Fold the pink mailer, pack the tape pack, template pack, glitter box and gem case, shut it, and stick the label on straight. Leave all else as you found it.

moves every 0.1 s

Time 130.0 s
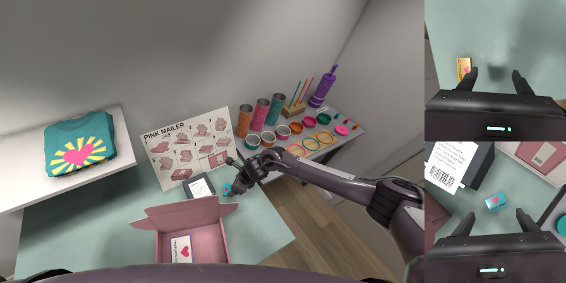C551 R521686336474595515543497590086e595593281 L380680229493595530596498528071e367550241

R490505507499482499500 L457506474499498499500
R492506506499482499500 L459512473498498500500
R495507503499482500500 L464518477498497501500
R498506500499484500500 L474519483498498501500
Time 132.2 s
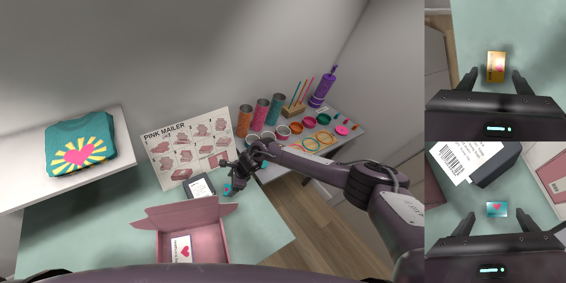C551 R518691338473596502507500600086e585590290 L360698219491596526594500535071e368563230

L502520502500498500500
R501500499 L502517501
L501514499
L501509499
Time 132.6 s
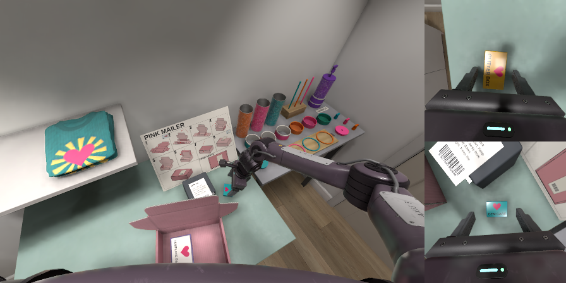C551 R518691338473596502507500600086e585591290 L361706219490596526593500536071e370569226

hold
hold
L500499499500500500468
hold
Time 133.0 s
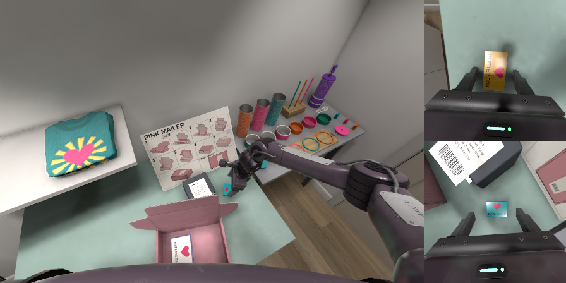C551 R518691338473596502507500600086e585591290 L361707219490596525593500536071e370569225

hold
hold
hold
hold
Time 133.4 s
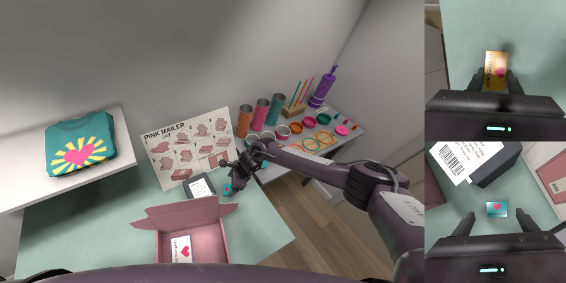C551 R518691338473596502507500600086e585591290 L361707219490596525593500536044e370569226

hold
hold
L501499499500500501494
hold
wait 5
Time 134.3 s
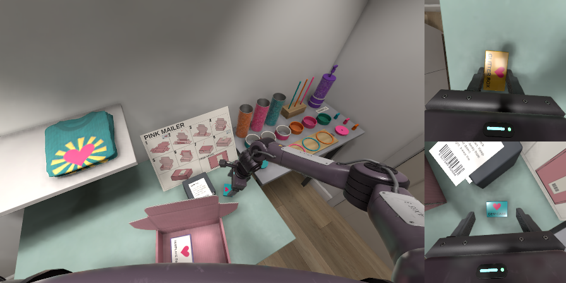C551 R518691338473596502507500600086e585591290 L361707219490596525593501536044e370569226

L501489500
L503479500
L507475503
L514476507
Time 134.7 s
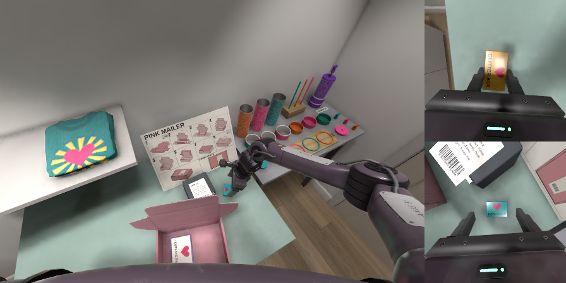C551 R518691338473596502507500600086e585591290 L363699221489596525593501536044e369564229

L527479512500501501500
L539482517
L545486521
L548490522501502500500
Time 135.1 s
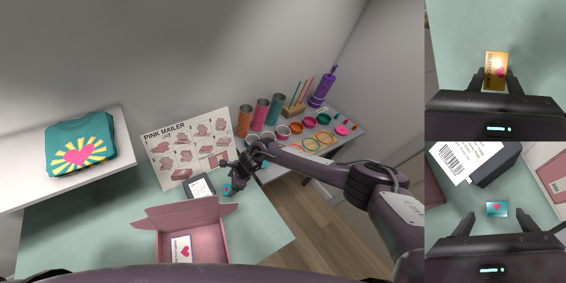C551 R518691338473596502507500600086e585591290 L379692228489596525594502535044e367557235

L550493522
L550494522501502500500
L550494522502502500500
L550494522502502500500
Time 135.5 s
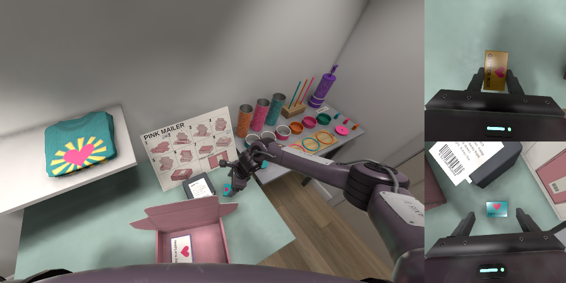C551 R518691338473596502507500600086e585591290 L401689238489596527595501532044e367559234

L549493522502503500500
L549493522503503500500
L549493522503502501500
L550492523503502501500
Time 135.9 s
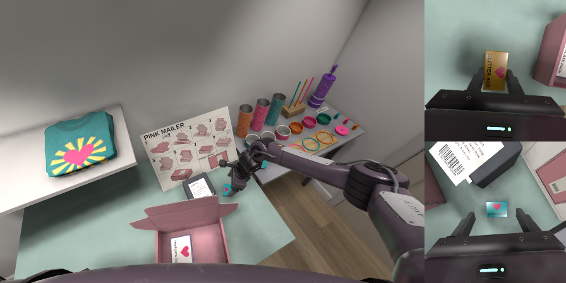C551 R518691338473596502507500600086e585591290 L422686249490594531596501529044e370569228

L550492523502503500500
L549492523501503500500
L548493523501503500500
L549493524500503500500
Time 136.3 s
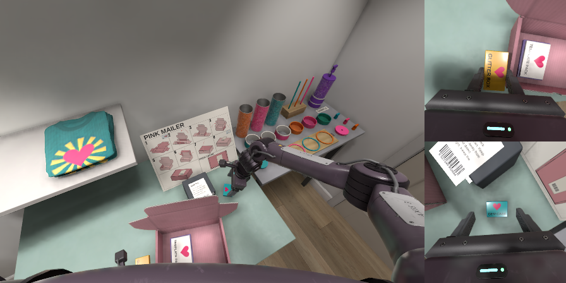C551 R518691338473596502507500600086e585591290 L443683260491594533597501524044e378586220

L548496524499503499500
L548499524498502499500
L542505522497502499500e534539508
L535511518497503499500
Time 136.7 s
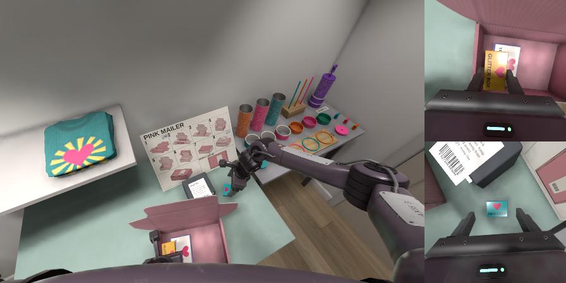C551 R518691338472596502507500600086e584591290 L462684270493595530598500521044e393605220

L524518512497503499500
L515522507498502499500
L506525501
L502525499
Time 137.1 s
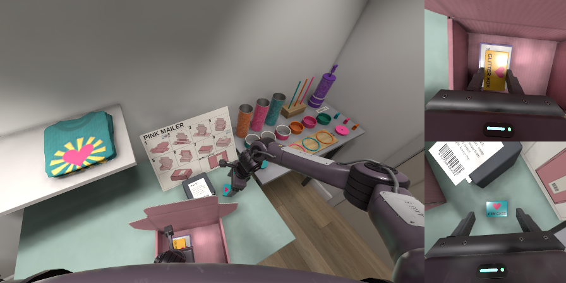C551 R518691338472596502507500600086e585590290 L468695273495596527598500519044e401611218

L500522498
L500516499500501500514
L500509499
L500502499500500500500
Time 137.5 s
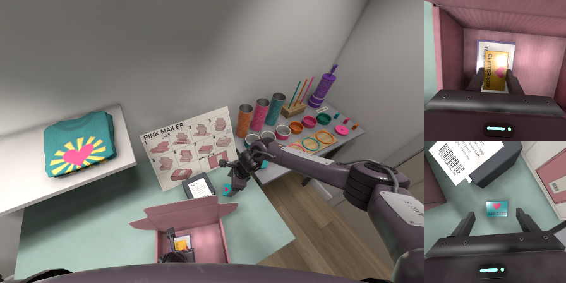C551 R518691338472596502507500600086e584591290 L468701273495596527598500518044e403612216

hold
hold
hold
L500500499
hold
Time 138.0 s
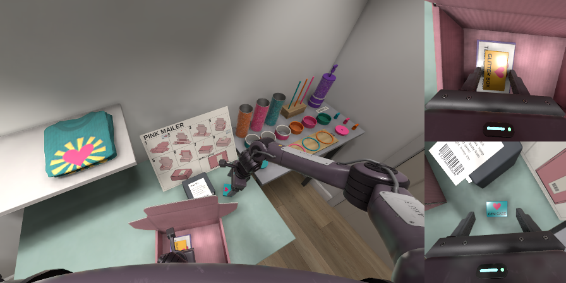C551 R518691338472596502507500600086e584591290 L468701273495596527598500518058e403612216

hold
L500499499
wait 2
R500507500500501500500 L500487499
R501515500500503500500 L500474499500500500532
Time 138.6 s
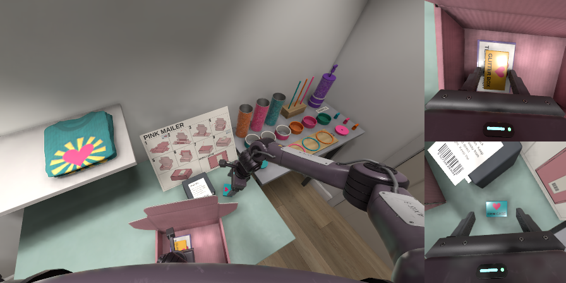C551 R518692338472596502508500600086e584591290 L468699273495596527598500518058e402612216

R501520499500503500500 L497465499500502500500
R501523500500503500500 L493463499500505500500
R500521500500503500500 L484474500499510501500
R500518499 L475488500498515501500
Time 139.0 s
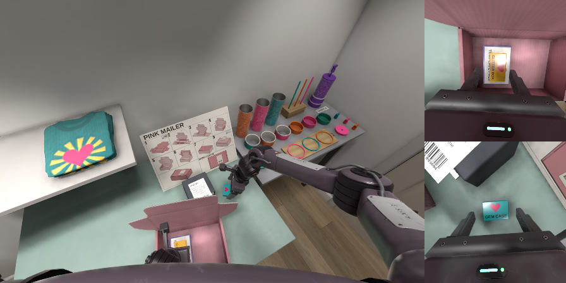C551 R518702339472596503513500599086e579595289 L465685273497596527600500510067e394606218

R500514499 L471496498498518501500
R500512499501500500469 L471498497498519500500
L472498498498519500500
R501501500 L472498498498519501500
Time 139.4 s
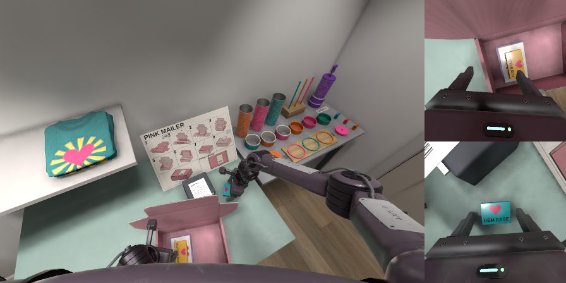C551 R518707339473596504513500599086e577597289 L452684273504597524598501482090e387593207

L471499498498519501500
L471499498497519501500e484481508
L472499498497519501500e481480515
L472499498497518501500
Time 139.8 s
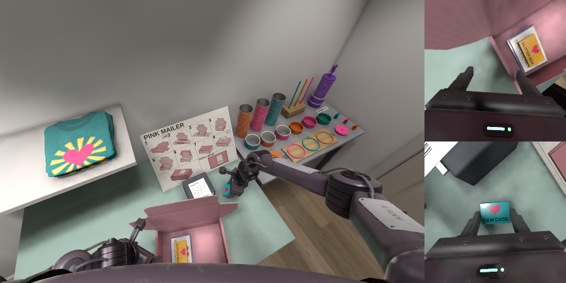C551 R518707339473596504513500599059e576597289 L439683272508598518589501455090e380583209

L473499497498517501500
L476498498498516501500
R501499498500500500494 L486498498499510500500
L496499499
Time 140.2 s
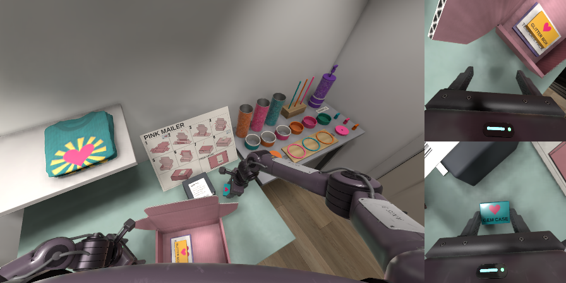C551 R518707339473596504513500599059e577597288 L430683272511598513577500436090e374574216

hold
hold
hold
hold
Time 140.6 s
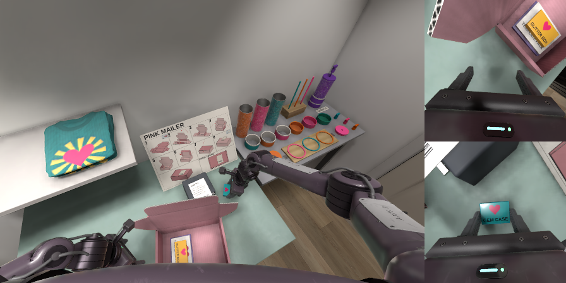C551 R518707339473596504513500599059e577597289 L429683272511598514577500436090e373574216

R501490499
R502479498
R505473494500497501500
R509471487500494501500
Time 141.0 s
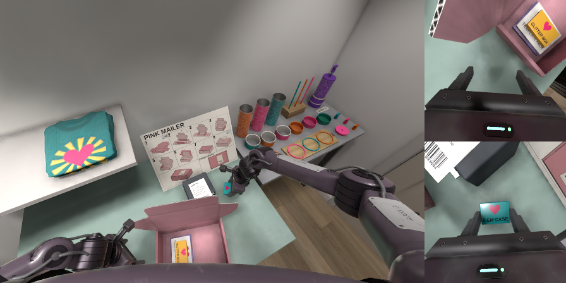C551 R519700338472596504511500599059e583595288 L429683272511598514577500436090e374574216

R516469478500493500500e532483494
R523469470499492500500e537481489
R526472464499492501500e538482483
R525475461499493501500
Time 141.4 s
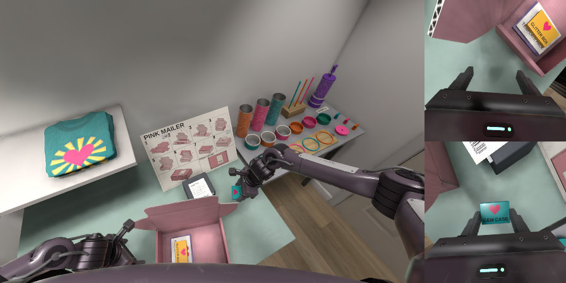C551 R528687326472596500500500600059e599587283 L429683272511598514577500436090e373574216

R521479457499494501500
R516483455499495501500
R507487454499496500500
R498492454500496500500
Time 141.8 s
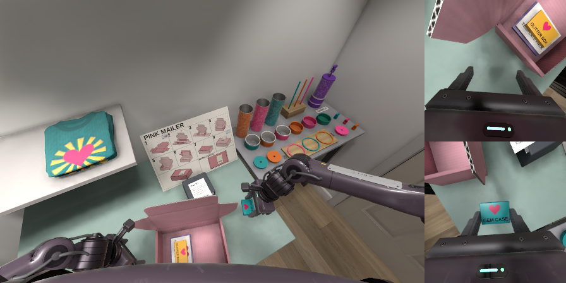C551 R534679307471596497492501600059e611582272 L429683272511598514577500436090e373574216

R488497454501497500500
R480500456501497500500
R471503459501497500500e493512502
R464506464501498500500e485518508
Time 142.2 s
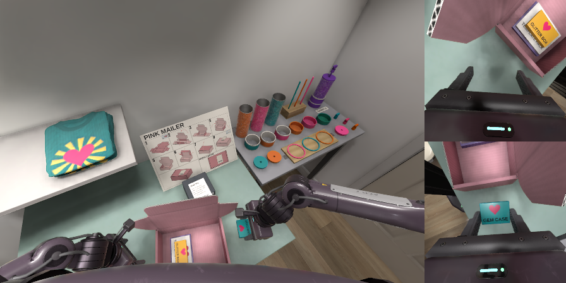C551 R526679288472596497488499599059e612584269 L429683272511598514577500436090e373574217

R459509472e476524513
R456511479500499500500
R455512487499498500500
R456513493498498499500
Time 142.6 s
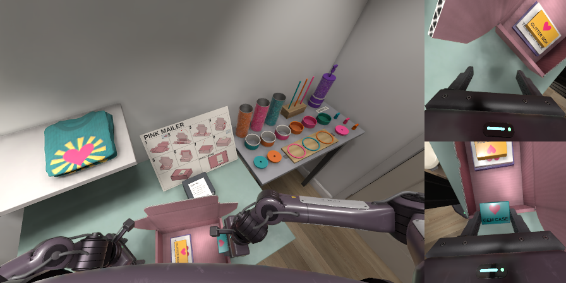C551 R504684279472596496485500599059e594598277 L429683272511598514577500436090e373574217

R467515497499498499500
R480517498500497500500
R492524499501498501500
R499531499
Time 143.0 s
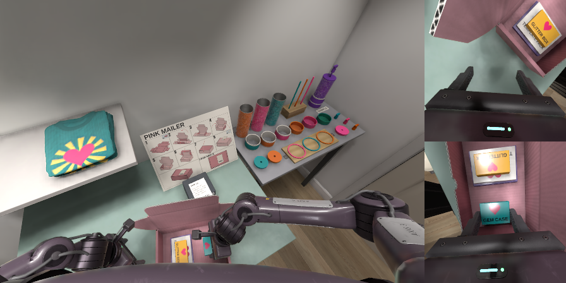C551 R497692278473596495482500598059e588602278 L430683272511598514577500436090e374574216

R502530499
R501526500e492505499
R501521499
R501515500501500500515
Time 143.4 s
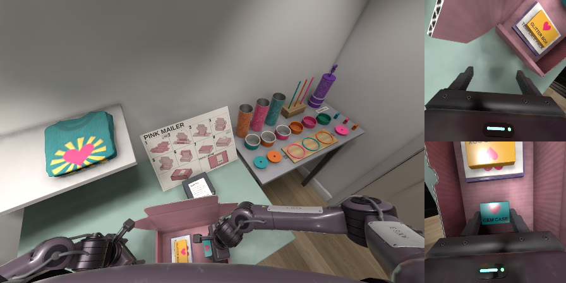C551 R496704278473596495482500598059e585605276 L429683272511598514577500436090e373574217

R501507499
R501502499500500500500
hold
hold
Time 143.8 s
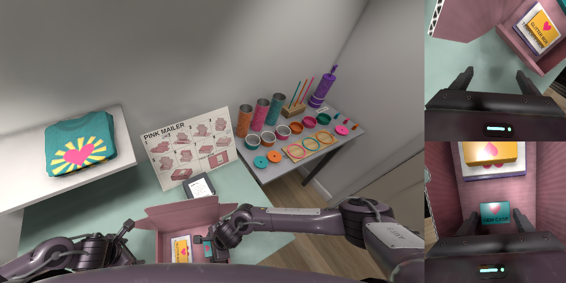C551 R496706278473596495482500598074e584606276 L429683272511598514577500436090e374574217

R501499499
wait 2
R501487499
R501473499
R501463500
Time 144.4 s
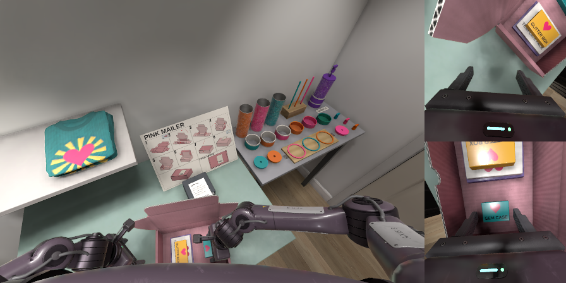C551 R496700278473596495482500598074e586604276 L429683272511598514577500436090e374574216

R502459499
R506458500e511486507
R513461500e515483506
R525470500
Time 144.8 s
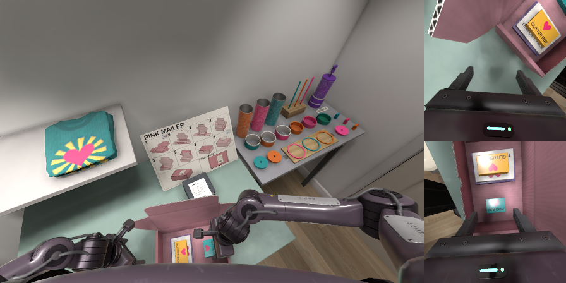C551 R499683279473596496482500598074e592598279 L430683272511598514577500436090e374574216

R535479500
R536485501
R529489500
R516493500
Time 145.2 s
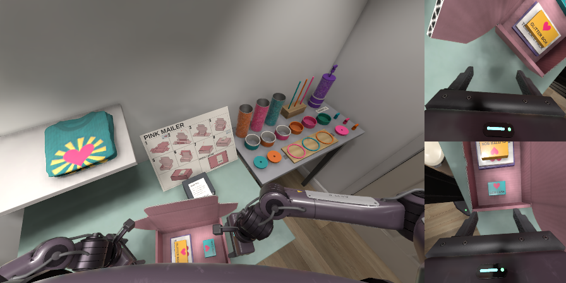C551 R513675279473596495482500598074e604590274 L429683272511598514577500436090e373574217

hold
hold
hold
hold
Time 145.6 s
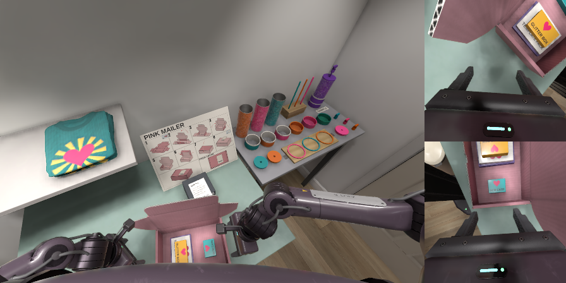C551 R514675279473596495482500598074e606590273 L429683272511598514577500436090e374574216

hold
hold
R501500499
R501500499
hold
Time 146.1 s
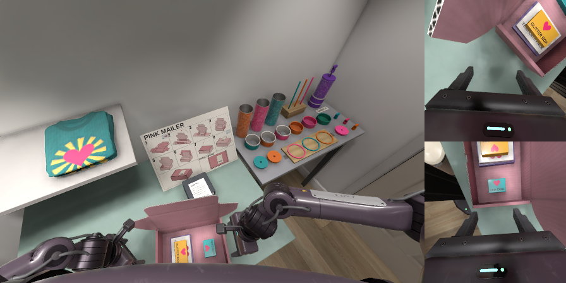C551 R514675279473596495482500598074e605590273 L429683272511598514577500436090e373574216

hold
R501500499
R501500500 L500499501 B499499501
R500500502 L499500504 B497498503
R499499503500501500500 L499500506500501500500 B495496505
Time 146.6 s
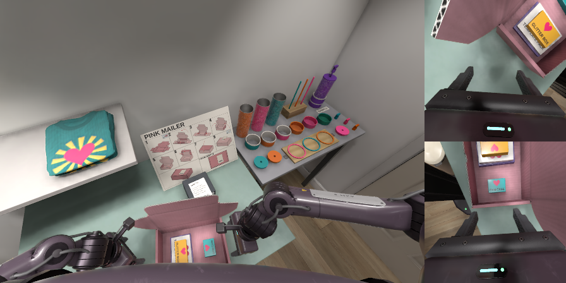C551 R514675280473596495482500598074e605590273 L429683273511598513577500436090e374575217

R499499503500502500500 L500499507500502500500 B494495507
R499499504 L499499509 B493495508
R499500506500502500500 L498499511500502501500 B492494509
R498500508 L498499513 B491493510
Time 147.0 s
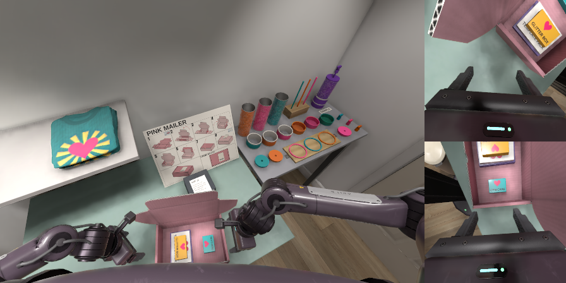C551 R513675283473596496485500599074e604590275 L428683279511599513575500434090e374578220

R498500509500502500500 L498499515500502500500 B490492511
R499499509501503500500 L498499516500503500500 B489491512
R499499509501503500500 L498499517500503500500 B489491513
R499500510500503500500 L499499518500503500500 B488490514
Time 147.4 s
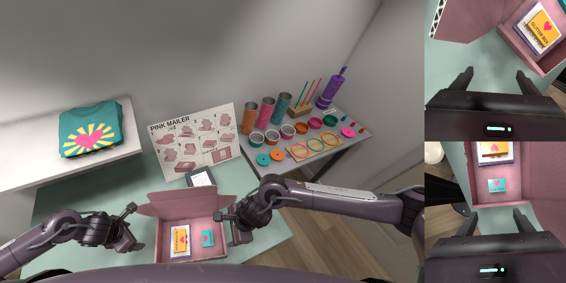C551 R512675287473596497489500599074e603590276 L427683286512598513572500431090e375582223

R498500511500503500500 L498499519500503500500 B488490514
R498499511500502501500 L498500519500503500500 B488490514
R499499511500502501500 L499499519500503500500 B488490514
R498500511500503500500 L498499519500502500500 B487490514
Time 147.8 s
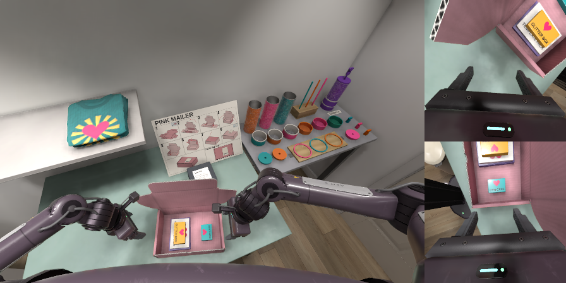C551 R511675292472596498493500600074e601590277 L426683295513599512569500428090e377588228

R499500509500503500500 L499499518500502500500 B488490514
R499499508500503500500 L499499517501503500500 B489491513
R499499509500503500500 L500499516501503500500 B489492512
R499500510500502500500 L500500515500502500500 B489492511
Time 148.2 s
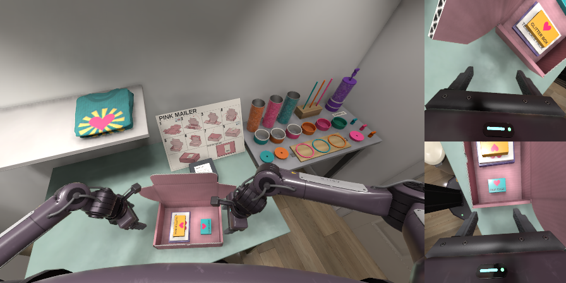C551 R510675297472596499497500600074e599591279 L425683303513598512566500425090e379593233

R499500508501502500500 L499500514500502500500 B491492511
R500499506501502500500 L500499512 B492493510
R500499505 L501499511500501501500 B493495508
R500500505500501500500 L500499509500501501500 B494496506
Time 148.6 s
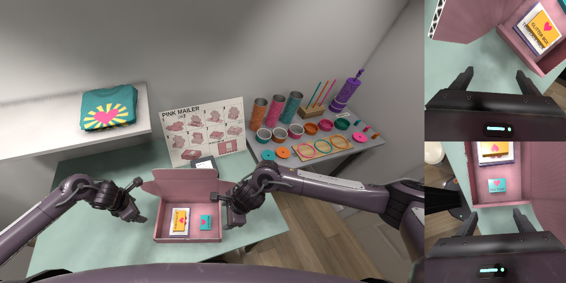C551 R509675300472596500500500600074e598591280 L425683309513599511565500424090e381596237

R500500503500501500500 L500499506500501500500 B495496505
R500499502500501500500 L500499503 B497497504
L501499501
L501499500500501500500 B499500501
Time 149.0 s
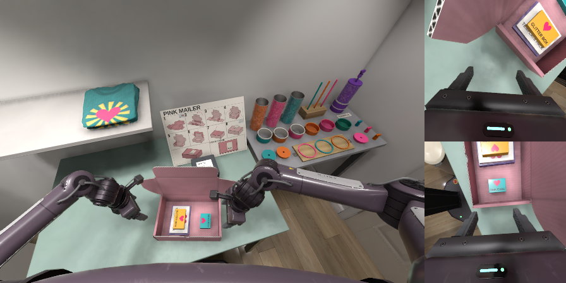C551 R509675301472596500501500600074e598591280 L425683310513599511564500423090e382597238

R501500501 L500500501 B498500501
R501500502 L500499503 B497499502
R501499502500501500500e499497504 L502499505 B496498504
R502499504 L503499507500501500500 B494498505
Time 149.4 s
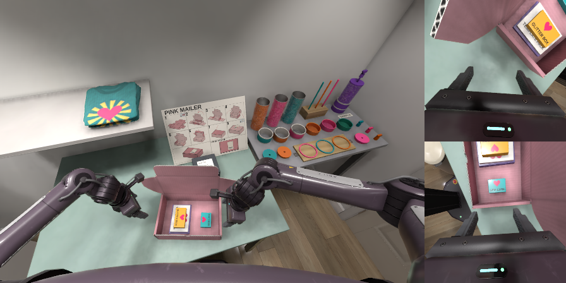C551 R510675302473596500502500600074e599590280 L425683312514599511563500423090e383598239

R503499506500501500500 L503499509500502500500 B492497506
R502500507500502500500 L503499512 B491497507
R502500508 L503499513500501500500 B490496509
R503499509500502500500 L503499515501502500500 B489496510
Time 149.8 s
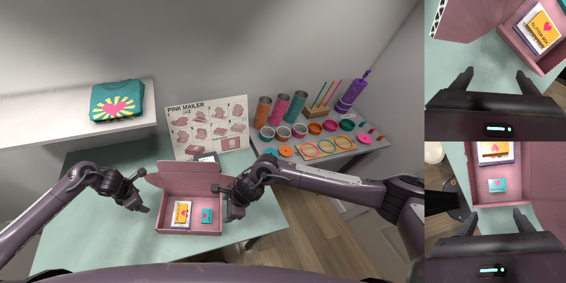C551 R510675306473596501504500600074e598590281 L426683318514598510561500421090e385600244

R503499510500502500500 L504499516501502500500 B488495510
R504499511501502500500 L505499517500502501500 B487495511
R504499512501502501500 L505499519500503501500 B486495512
R504499513500503501500 L505499520500503500500 B485495512
